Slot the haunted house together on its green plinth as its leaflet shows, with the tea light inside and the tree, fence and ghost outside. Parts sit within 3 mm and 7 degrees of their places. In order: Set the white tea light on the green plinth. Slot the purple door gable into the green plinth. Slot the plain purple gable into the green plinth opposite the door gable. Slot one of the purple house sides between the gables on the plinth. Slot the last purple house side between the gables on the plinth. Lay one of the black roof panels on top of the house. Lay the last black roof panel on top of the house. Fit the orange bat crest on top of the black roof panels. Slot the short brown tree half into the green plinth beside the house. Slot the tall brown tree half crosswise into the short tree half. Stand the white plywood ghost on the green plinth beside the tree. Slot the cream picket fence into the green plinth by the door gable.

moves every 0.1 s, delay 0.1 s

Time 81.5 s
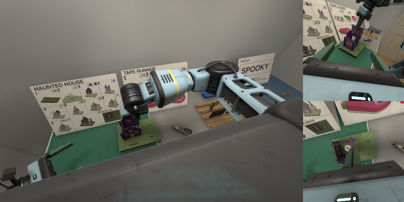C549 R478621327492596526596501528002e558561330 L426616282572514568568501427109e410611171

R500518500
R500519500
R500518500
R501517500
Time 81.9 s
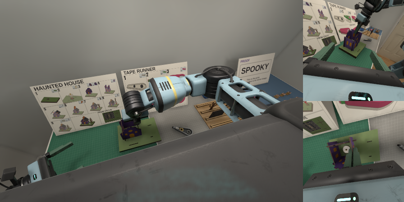C549 R478628327492596526596500528002e557564329 L426616282572514568568502427109e410611171

R500516500
R500516500
R500515500
R500511500
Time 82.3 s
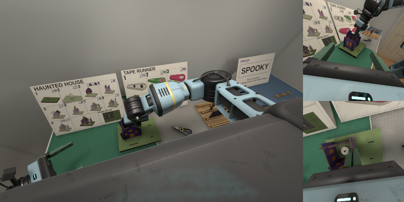C549 R478636327492596526596501528002e557568328 L426616282572514568568502427109e410611171

R500507500
hold
R500502500
hold
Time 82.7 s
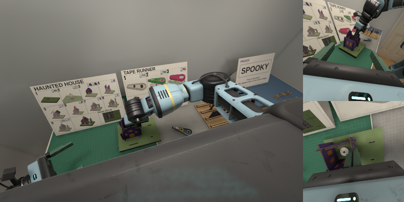C549 R478637327492596526596501528002e557569328 L426616282572514568568502427109e410611171

hold
R500502500500500500512
hold
hold
hold
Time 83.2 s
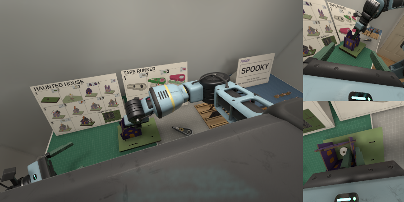C549 R478638327492596526596500528014e557570328 L426616281572514568568501427109e410611171

R500493499
R501483496
R503472493
R505464491500501500500
